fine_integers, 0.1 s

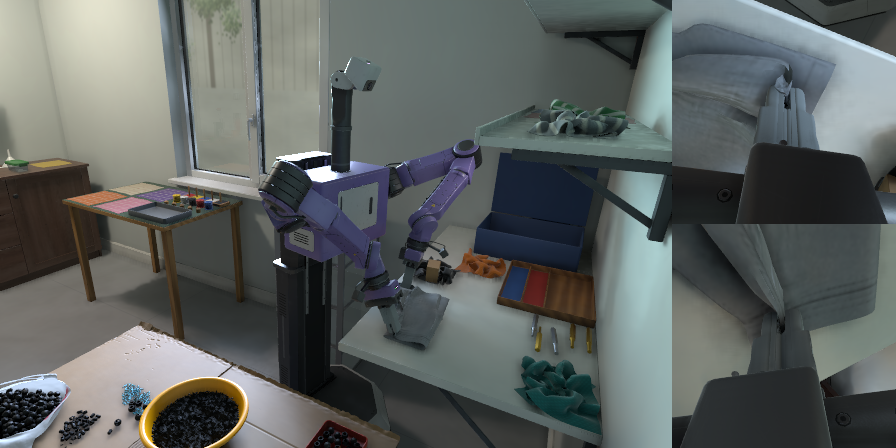R 383 -149 30, 41 9 -91, 89 19 42, 4. L 273 88 29, -6 -22 -97, -35 92 -19, 3. Base. Camera 887 -968 651, -62 71 -33, 75 67 2
38270,-14950,3019,17800,21996,4831,392,27266,8766,2863,5262,-29777,3165,269,0,0,0

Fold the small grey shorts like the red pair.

38277,-14950,3606,17792,21978,4837,2792,27455,8853,3753,5241,-29782,3146,2869,-2,0,-3
